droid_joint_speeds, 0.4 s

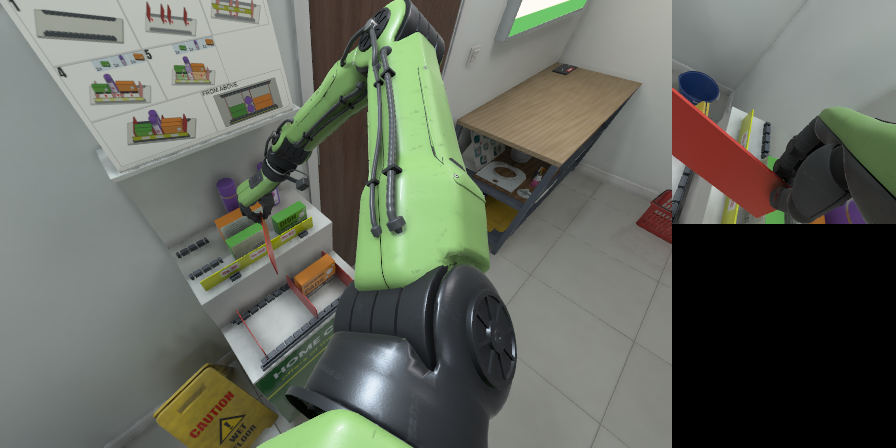R joints -46 118 93 21 76, 489 -412 1155, 11 -10 -99, 67 74 0, 0, tips 15 39 124, 23 52 125, 7 51 124, -11 43 56. Torso joints 918. Base. Head -62 48. Camera 87 -70 1671, 32 -59 -74, -88 -47 0

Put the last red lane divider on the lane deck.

[0.11, -0.03, 0.18, 0.36, -0.56, 1.00, 0.000, 0.000, 0.000, 0.000, 0.000, 0.000, 0.000, 0.000, 0.000, 0.000, 0.000, 0.000, 0.002, 0.000, 0.000, 0.000, 0.00, 0.00]
